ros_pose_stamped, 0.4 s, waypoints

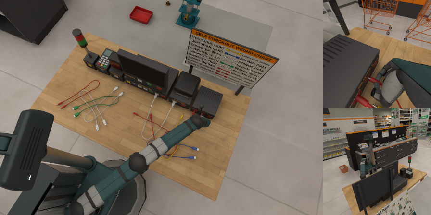R 400 710 881, -42 44 -79, 89 5 -44, 0, tips 16 37 106, 18 57 109, 6 45 63. Base. Camera 344 263 2088, -15 31 -94, 91 42 0
pose: {position: {x: 0.4004, y: 0.7097, z: 0.8808}, orientation: {x: -0.691, y: -0.648, z: 0.000, w: 0.322}}
gripper: {position: 0.0000}
thumb: {thumb_x: 0.0160, thumb_y: 0.0371, thumb_z: 0.1062}
index: {index_x: 0.0183, index_y: 0.0569, index_z: 0.1087}
middle: {middle_x: 0.0061, middle_y: 0.0454, middle_z: 0.0629}
base: {forward: 0.0000, left: 0.0000, turn_left: 0.000}

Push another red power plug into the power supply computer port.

pose: {position: {x: 0.3994, y: 0.7126, z: 0.8857}, orientation: {x: -0.690, y: -0.649, z: -0.003, w: 0.321}}
thumb: {thumb_x: 0.0221, thumb_y: 0.0631, thumb_z: 0.0852}
index: {index_x: 0.0254, index_y: 0.0309, index_z: 0.0856}
middle: {middle_x: 0.0061, middle_y: 0.0454, middle_z: 0.0630}
